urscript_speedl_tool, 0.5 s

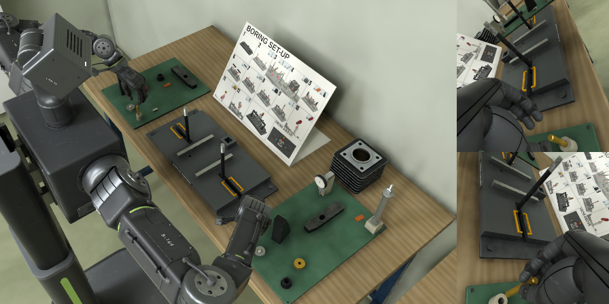R 50 1069 675, -1 100 0, 5 0 100, 0, tips 12 32 104, 19 44 105, 5 46 105, -8 35 50, -18 34 45. L -311 1069 1148, -1 100 1, -89 -1 46, 22, tips 13 -22 104, 20 -57 105, 5 -56 106, -8 -34 55, -18 -33 50. Base. Camera 1162, 0 76 65, 100 0 0

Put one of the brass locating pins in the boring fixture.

speedl(in_tool([0.120, 0.174, -0.080, 0.00, 0.01, 0.14]), a=5) # right
rq_move(255) # right
set_thumb([0.000, 0.000, 0.000]) # right
set_index([0.000, 0.000, 0.000]) # right
set_middle([0.000, 0.000, 0.000]) # right
set_ring([0.000, 0.000, 0.000]) # right
set_little([0.000, 0.000, 0.000]) # right
speedl(in_tool([0.000, 0.000, 0.000, 0.00, 0.00, 0.00]), a=5) # left
rq_move(185) # left
set_thumb([0.000, 0.000, 0.000]) # left
set_index([0.000, 0.000, 0.000]) # left
set_middle([0.000, 0.000, 0.000]) # left
set_ring([0.000, 0.000, 0.000]) # left
set_little([0.000, 0.000, 0.000]) # left
set_base([0.000, 0.000, 0.000])
